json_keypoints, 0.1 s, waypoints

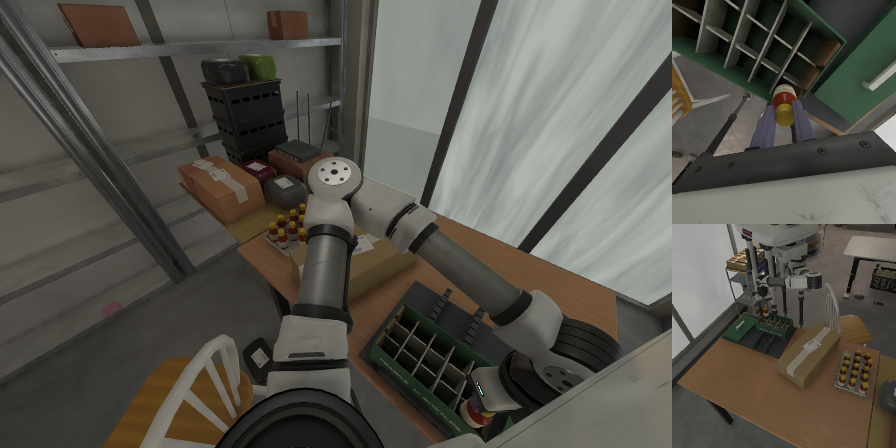R 238 -309 170, 0 0 -100, -31 -95 0, 24. Base. Head -21 41. Camera 249 -30 668, 70 -26 -66, -35 -94 0
{"arm": {"points": [238.5, -308.0, 289.5, 245.1, -287.6, 169.4, 231.6, -329.4, 169.6]}, "base": [0.0, 0.0, 0.000], "head": [-0.359, 0.722]}

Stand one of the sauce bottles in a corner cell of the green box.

{"arm": {"points": [238.8, -308.1, 233.3, 244.8, -289.2, 113.2, 232.3, -327.9, 113.4]}, "base": [-0.1, 0.2, 0.000], "head": [-0.356, 0.722]}
